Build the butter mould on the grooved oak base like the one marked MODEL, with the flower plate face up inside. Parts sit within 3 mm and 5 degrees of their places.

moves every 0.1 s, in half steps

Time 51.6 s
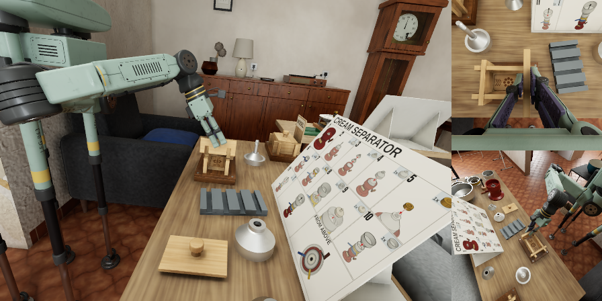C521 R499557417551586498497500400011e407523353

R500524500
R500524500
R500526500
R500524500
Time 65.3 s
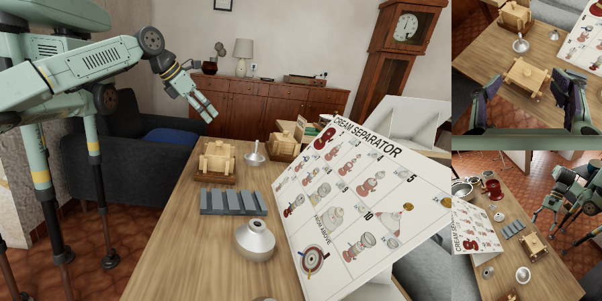C521 R485537424561572532546500411090e386531350

hold
hold
hold
hold
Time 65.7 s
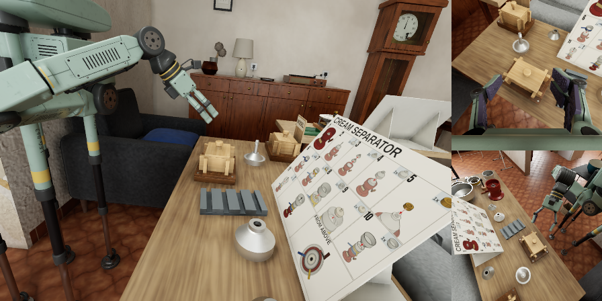C521 R485537424561572532546500411090e386531350

done
